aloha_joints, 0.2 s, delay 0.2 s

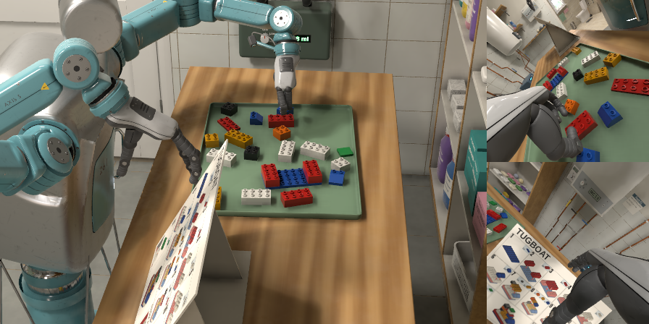R joints 52 124 5 113 123 -81 22, 369 -392 320, 0 0 -100, 100 0 0, 96, tips 15 -12 123, 21 106 124, 4 106 125. L joints 112 65 -97 88 126 -71 -65, 534 314 44, 0 0 -100, -14 99 0, 14, tips 18 -26 106, 17 -68 107, 6 -43 74. Torso joints 170. Base. Camera 619 -1457 1036, -9 84 -54, 100 10 -1
[1.956, 1.128, -1.698, 1.532, 2.199, -1.245, -1.135, 0.15, 0.018, -0.026, 0.106, 0.017, -0.068, 0.107, 0.006, -0.043, 0.074, 0.901, 2.161, 0.086, 1.981, 2.145, -1.406, 0.389, 1.00, 0.015, -0.012, 0.123, 0.021, 0.106, 0.124, 0.004, 0.106, 0.125, 0.170, 0.000, 0.000, 0.000]

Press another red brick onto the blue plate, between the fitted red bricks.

[1.906, 1.130, -1.702, 1.541, 2.187, -1.200, -1.155, 0.15, 0.018, -0.026, 0.106, 0.017, -0.068, 0.107, 0.006, -0.044, 0.074, 0.901, 2.161, 0.086, 1.981, 2.145, -1.406, 0.389, 1.00, 0.015, -0.012, 0.123, 0.021, 0.106, 0.124, 0.004, 0.106, 0.125, 0.170, 0.000, 0.000, 0.000]
